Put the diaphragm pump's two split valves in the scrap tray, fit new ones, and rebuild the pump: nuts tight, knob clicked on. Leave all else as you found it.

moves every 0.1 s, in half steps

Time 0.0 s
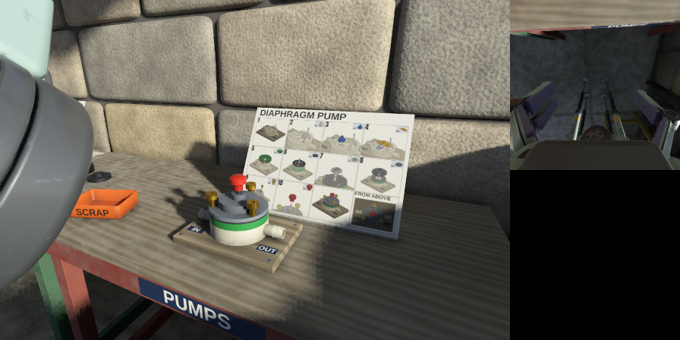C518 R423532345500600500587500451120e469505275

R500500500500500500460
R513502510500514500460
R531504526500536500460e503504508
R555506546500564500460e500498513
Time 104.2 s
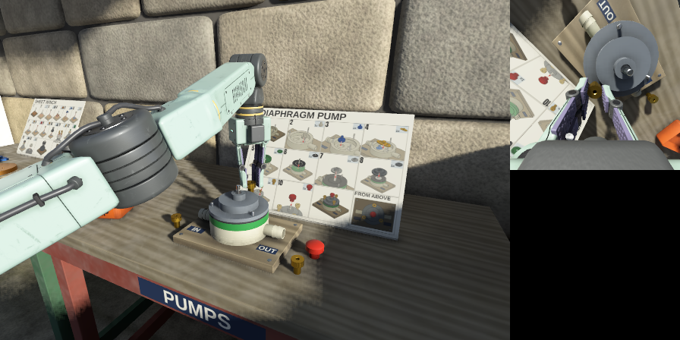C518 R497561414500600500414500449023e462524334

R501500502500374500500
R501500502502372499500
R501500502502376499500
R501500502500374500500
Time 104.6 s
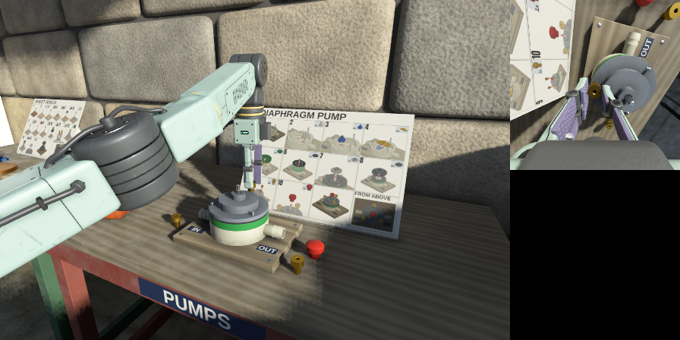C518 R497561414500600500487500401023e462524334

R501500502500376500500
R500500500500376500500
R500500500500376500500
R500500500500384500500
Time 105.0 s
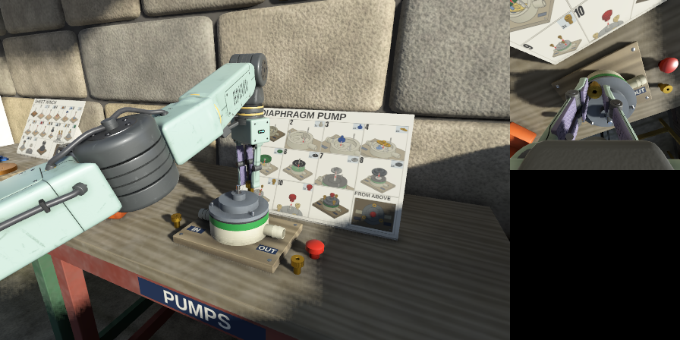C518 R497561414500600500568500427023e462525335

R500500500500424500500
hold
R500502500500494500500
hold
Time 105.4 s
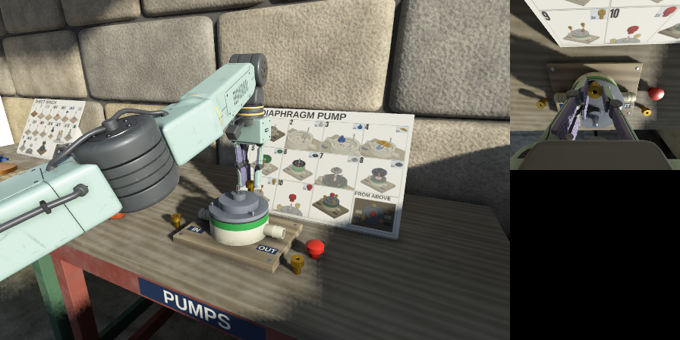C518 R497561414500600500589500454023e462525335

hold
R500502500500506500510
R500502500500516500500
R500502500500552500500
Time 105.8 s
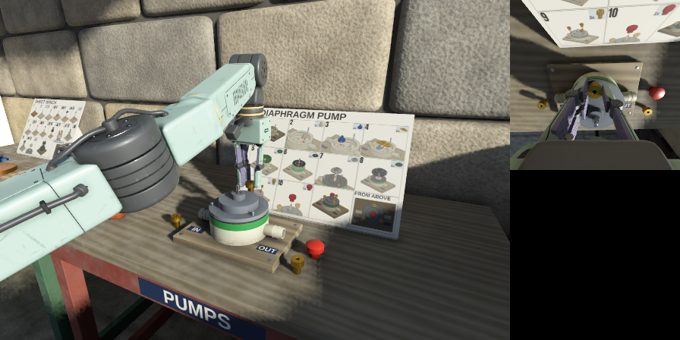C518 R497561414500600500587500450027e462525335

R500500500500590500500
R500498500500612500500
R500498500500616500500
R500500500500618500500
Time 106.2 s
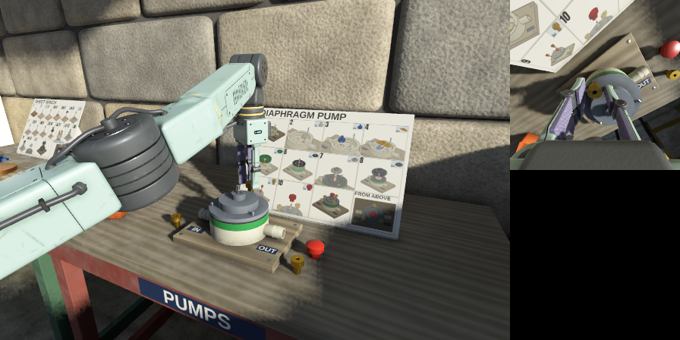C518 R497561414500600500533500406033e462525335

R500500500500618500500
R500500500500616500500
R500500500500616500500
R500500500500616500500
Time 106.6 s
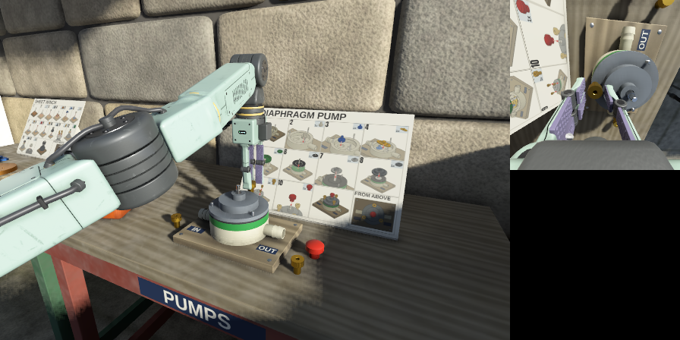C518 R497561414500600499453500412033e462524335

R500500500500616500500
R500500500502616499500
R500500500502616499500
R500500500500614500500
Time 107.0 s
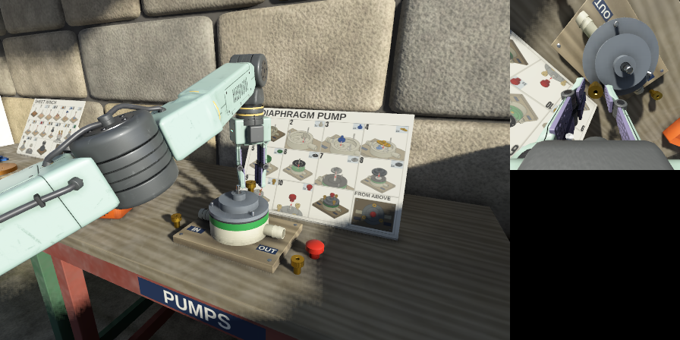C518 R497561414500600500403500475033e462523334

R500500500500616500500
R500500500500616500500
R500498500500608500500
R500500500500570500500
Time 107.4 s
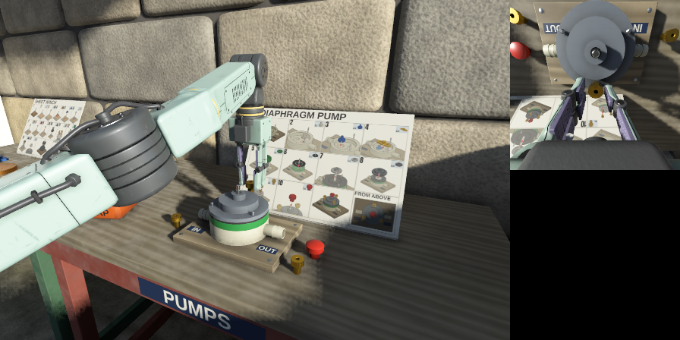C518 R497561414500600500415500553033e462523334

hold
R500502500500504500500
R500500500
R500500500500500500484
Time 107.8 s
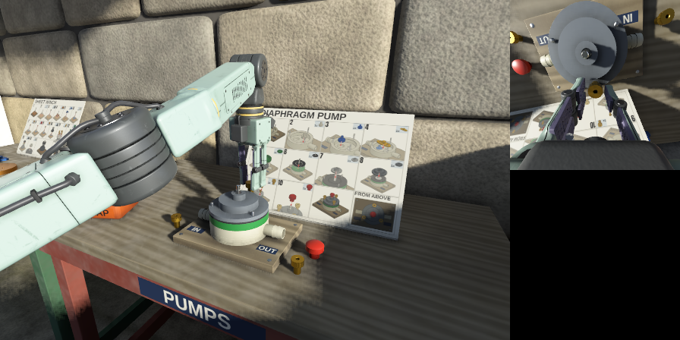C518 R497561414500600500422500563033e462523334

R500500500500496500500
R500500500500492500500
R500500500500490500500
R502500499500484500500
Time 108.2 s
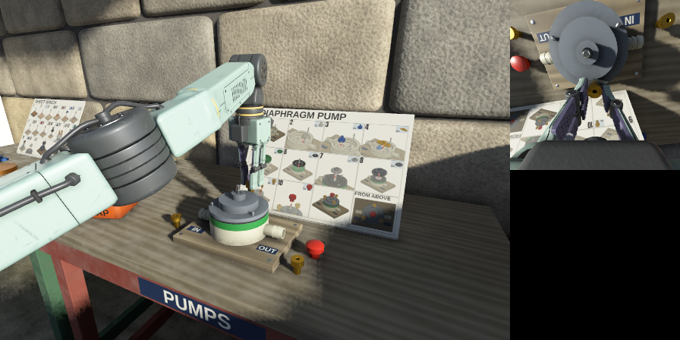C518 R497561414500600500419500559023e462523334

R502500499500450500500
R502500499500412500500
R502500499500392500500
R502500499500388500500
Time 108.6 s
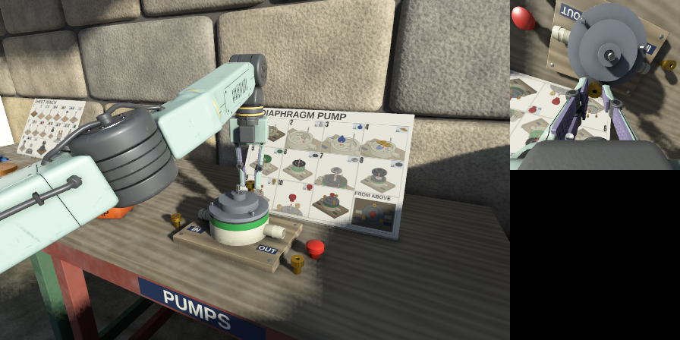C518 R496561414500600500400500501023e462523334

R502498499500388500500
R502498499500388500500
R503498500500386500500
R503498500500386500500
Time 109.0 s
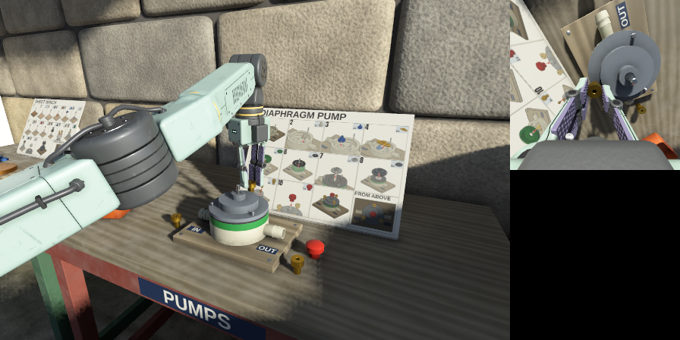C518 R496561414500600500430500429023e462524334

R503498500500386500500
R503498500500386500500
R503498500502386499500
R503496500502386499500
